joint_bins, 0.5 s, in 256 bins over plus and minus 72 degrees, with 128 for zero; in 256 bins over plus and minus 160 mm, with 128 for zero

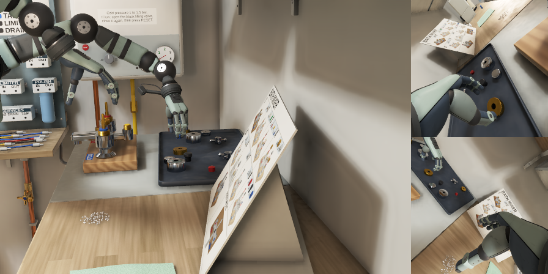R joints 158 51 61 137 73 -9 -7, 403 -210 248, 0 0 -100, 100 0 0, 81, tips 13 -10 103, 18 89 104, 3 90 105, -11 90 102. L joints 114 10 4 61 -38 -39 -52, 615 138 74, 0 0 -100, -32 95 1, 50, tips 13 -8 104, 20 -70 105, 5 -70 105, -8 -34 55. Torso joints 766. Base. Camera 500 -1258 433, 14 95 -26, 99 -15 -2

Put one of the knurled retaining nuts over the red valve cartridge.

128 128 128 128 128 128 128 255 128 128 128 128 128 128 128 128 128 128 128 128 110 131 138 101 128 114 128 156 128 128 128 128 128 128 128 128 128 128 128 128 128 128 128 128
